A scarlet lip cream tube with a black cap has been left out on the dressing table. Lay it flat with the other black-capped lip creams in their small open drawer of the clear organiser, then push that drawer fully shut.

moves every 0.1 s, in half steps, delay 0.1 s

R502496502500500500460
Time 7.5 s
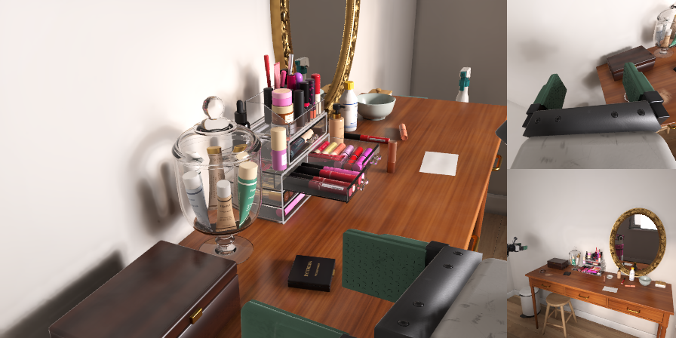C524 R504546307419507558559513580094e568547284

R505498511496502500460
R512502525492504501461
R521506550486508503500
R531510571480512502500
R539514592472516503500
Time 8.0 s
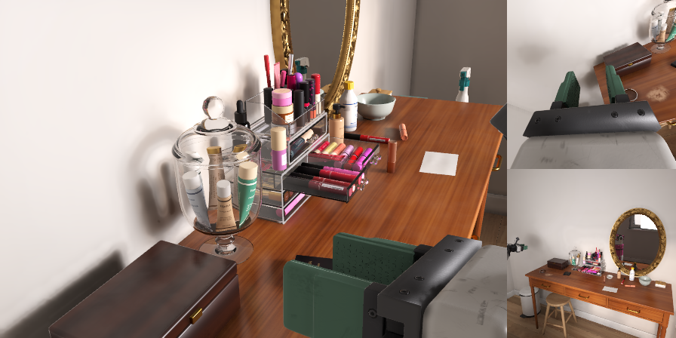C524 R506547312421510560561518577044e569546288

R544516605467520505500
R548518611465522507500
R548518611465522507500
R547520613467522507500
R547520613467522507500
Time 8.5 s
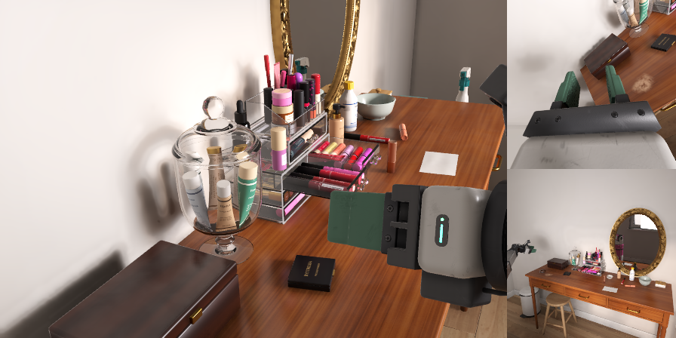C524 R517552338431524568571540558044e575545307

R548520611467524507500
R548518609467524509500
R548520611469526509500
R548520611469526509500
R548520611469526509500
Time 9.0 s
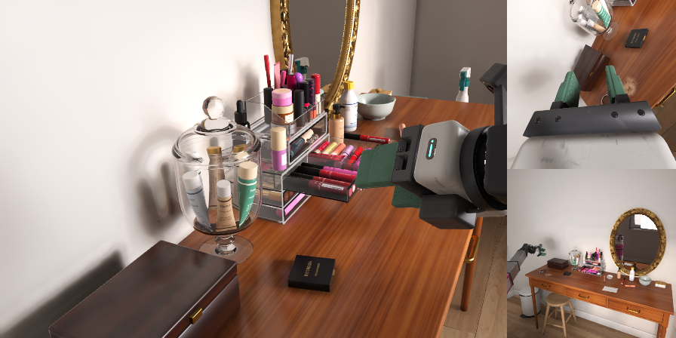C524 R530559369445541572577559525044e581543331

R546520609469526511500
R546520609469526511500
R546520609469526511500
R546520611471528511500
R546520609471528511500
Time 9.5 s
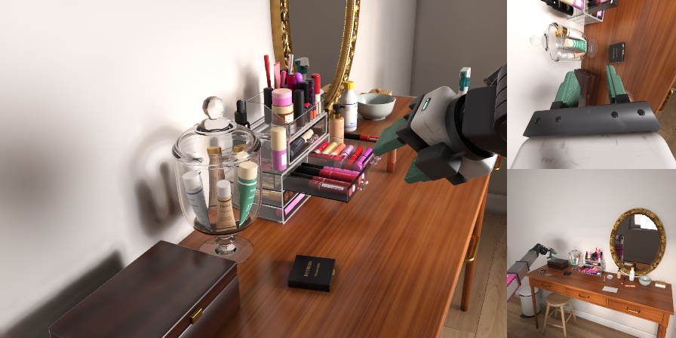C524 R542565397456557570572569489044e587542356

R544520609471528511500
R544520609471528513500
R544522609473530513500
R544522609473530513500
R544522609473530513500
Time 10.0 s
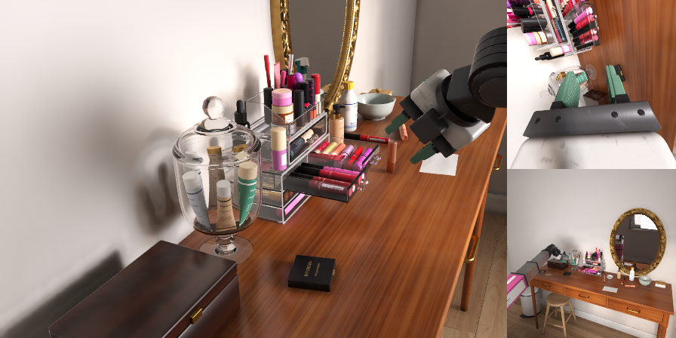C524 R553571425466569563556569455044e592542383

R542520608473530513500
R542522608473530513500
R542522608473530513500
R542524606473530513500
R540524606475530514500
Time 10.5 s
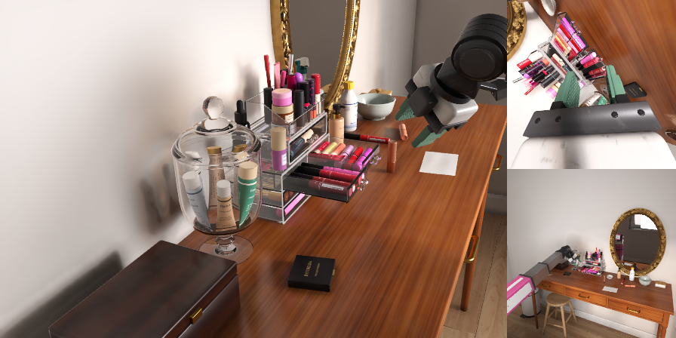C524 R563577453472580553532560427044e598543412

R538524608475530514500
R538524608475532514500
R538524608475532514500
R538524608475532514500
R536524608474530516500
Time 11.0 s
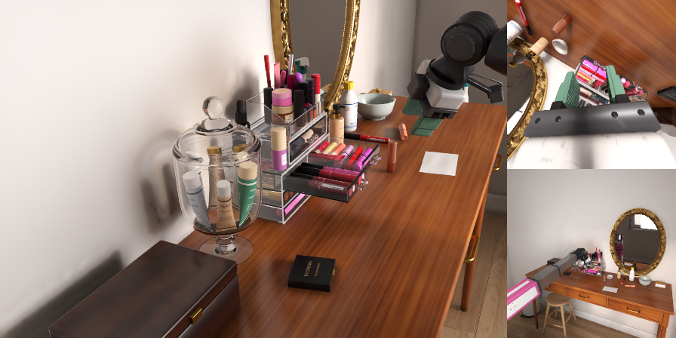C524 R573584480475588541503543410044e604546442

R536524608476530516500
R534526608477532514500
R532528610477532514500
R530530609477528514500
R530530609479526514500
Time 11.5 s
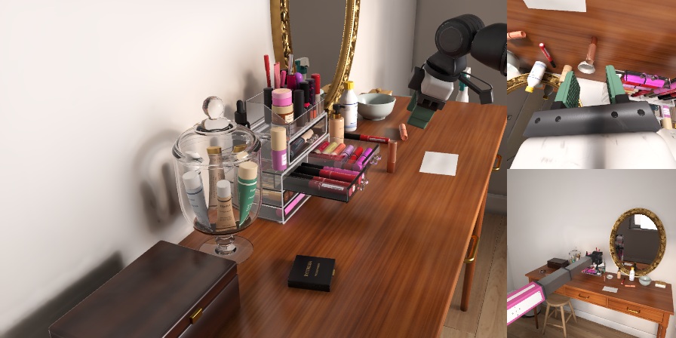C524 R581592508472592528472521406044e612550473

R528532609481524512500
R524534609485520511500
R520536608487516507500
R516540610491514505500
R506546603493510505500
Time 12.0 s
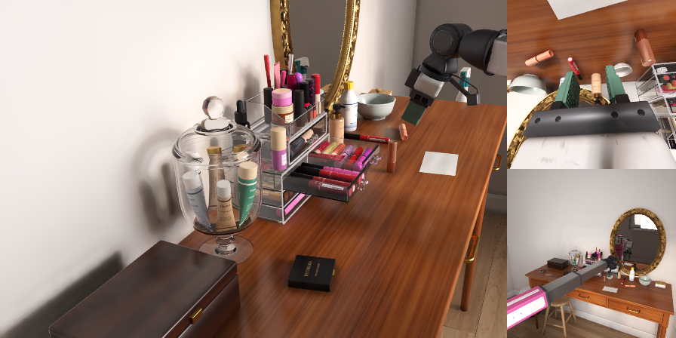C524 R587600533468593520456505411044e618557504

R499548592496506504500
R492542568
R488530541500502500500
R490516517
R495506506
